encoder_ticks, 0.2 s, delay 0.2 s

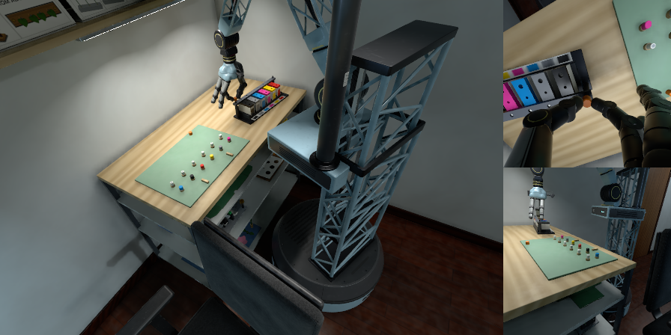R joints -10 26 -3 119 3 34 -79, 612 79 951, 1 1 -100, 12 99 1, 12, tips 0 -19 175, 30 95 177, 0 16 178, -30 106 172. Torso joints 515. Base. Camera -406 684 1606, 60 -38 -70, -61 -79 -9
1932,2347,2016,3406,2088,2435,1154,12,0,-19,175,30,95,177,0,16,178,-30,106,172,515,0,0,2048

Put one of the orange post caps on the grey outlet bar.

1928,2351,2012,3403,2082,2437,1159,0,0,-8,172,30,95,177,0,-1,171,-30,108,171,515,0,0,2048
